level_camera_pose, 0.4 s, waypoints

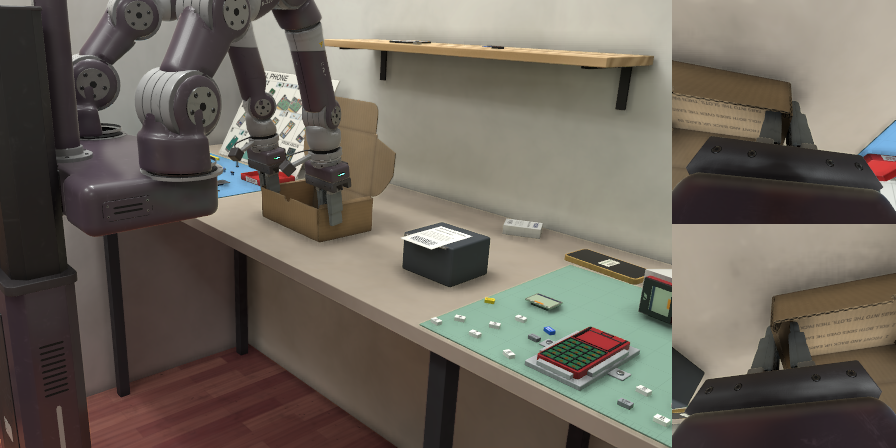R 0 406 1333, 11 99 11, -62 -2 78, 18. L -143 412 1496, 11 99 8, -61 0 79, 13. Base. Camera 1306, 1 30 95, 100 -2 0
R500602583511599511438498578018 L464603624511599508439500579013 B500500500

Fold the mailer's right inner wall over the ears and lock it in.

R500602583511599510437499578009 L464605624511599508439500579009
